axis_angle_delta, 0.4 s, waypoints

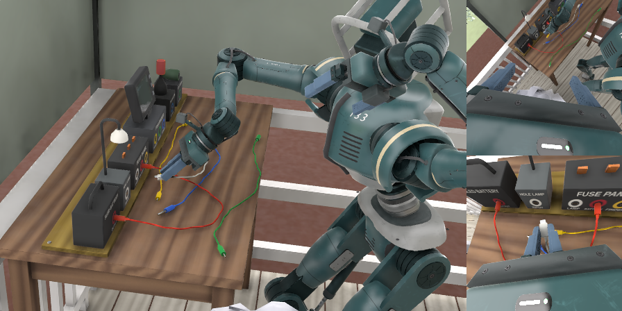R 537 -148 913, 71 -7 -70, -9 -100 0, 15. L 307 297 1301, 38 -63 -67, -91 -13 -39, 110. Base. Camera 812 1298 1747, -27 -85 -46, -96 26 7

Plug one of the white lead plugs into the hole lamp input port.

right position: 4.6 2.9 -2.9; rotation: 0.01 -0.02 -1.00 16.9; gripper: 0.0
left position: 0.0 0.0 0.0; rotation: -0.98 -0.13 -0.17 0.1
base: 0.0 0.0 0.0
